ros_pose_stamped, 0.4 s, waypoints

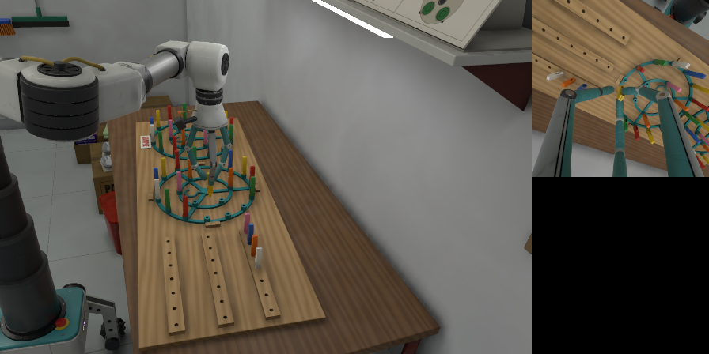R 558 -200 172, 0 0 -100, 0 100 0, 16, tips 0 -20 200, 11 4 199, -10 4 199. Base. Camera 436 -1111 769, 24 81 -54, 97 -24 7
pose: {position: {x: 0.5583, y: -0.2002, z: 0.1716}, orientation: {x: -0.002, y: 1.000, z: -0.001, w: 0.002}}
gripper: {position: 0.0159}
thumb: {thumb_x: 0.0000, thumb_y: -0.0205, thumb_z: 0.1997}
index: {index_x: 0.0106, index_y: 0.0039, index_z: 0.1991}
middle: {middle_x: -0.0104, middle_y: 0.0042, middle_z: 0.1989}
base: {forward: 0.0000, left: 0.0000, turn_left: 0.000}

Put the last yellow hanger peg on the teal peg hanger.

pose: {position: {x: 0.5529, y: -0.1886, z: 0.1696}, orientation: {x: -0.002, y: 1.000, z: -0.002, w: 0.000}}
gripper: {position: 0.0014}
thumb: {thumb_x: 0.0000, thumb_y: -0.0211, thumb_z: 0.1998}
index: {index_x: 0.0035, index_y: 0.0034, index_z: 0.1974}
middle: {middle_x: -0.0033, middle_y: 0.0028, middle_z: 0.1966}
base: {forward: 0.0000, left: 0.0004, turn_left: 0.000}
